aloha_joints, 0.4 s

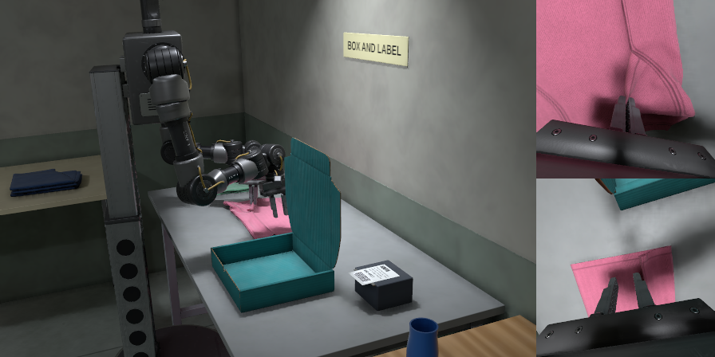R joints 5 8 -28 103 1 -103 108, 419 -177 85, 9 -13 -99, -99 -14 -7, 28. L joints 0 -3 -20 94 17 -97 -106, 380 128 27, -6 -7 -100, -94 35 3, 3. Torso joints 932. Base. Camera 22 -1912 781, 19 93 -30, 98 -22 -4
[-0.008, -0.052, -0.356, 1.645, 0.290, -1.695, -1.859, 0.03, 0.087, 0.134, -0.484, 1.806, 0.021, -1.804, 1.893, 0.25, 0.932, 0.000, 0.000, 0.000]

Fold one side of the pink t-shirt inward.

[-0.008, -0.052, -0.355, 1.644, 0.289, -1.695, -1.860, 0.00, 0.248, 0.076, -0.490, 1.613, 0.021, -1.820, 1.890, 0.22, 0.932, 0.000, 0.000, 0.000]
